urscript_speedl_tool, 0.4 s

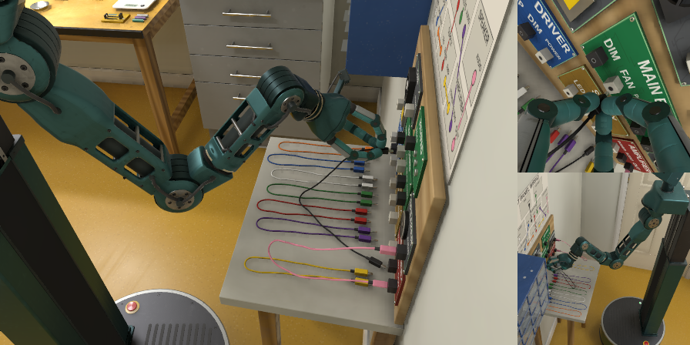R 196 572 655, 83 53 -17, 8 -42 -90, 6, tips 0 -14 152, 5 3 149, -11 6 152. Camera 746, -4 69 72, 100 6 0

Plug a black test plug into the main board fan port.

speedl(in_tool([0.009, 0.004, 0.016, 0.00, 0.00, 0.00]), a=5)
rq_move(255)
set_thumb([0.000, 0.000, 0.000])
set_index([0.000, 0.000, 0.000])
set_middle([0.000, 0.000, 0.000])
